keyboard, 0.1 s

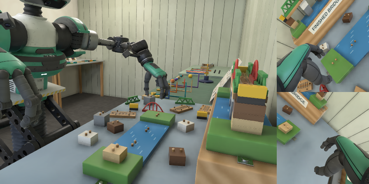R -218 129 336, 1 100 0, 95 -1 -31, 59, tips 15 10 124, 24 84 126, 6 83 125, -10 40 66, -21 39 60. L 75 209 841, 1 100 0, -76 1 65, 65, tips 16 -6 124, 24 -87 125, 6 -87 125, -10 -40 66, -21 -39 59. Base. Camera 331, 1 23 97, 100 -2 0

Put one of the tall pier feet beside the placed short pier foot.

R> d7 w5 q1
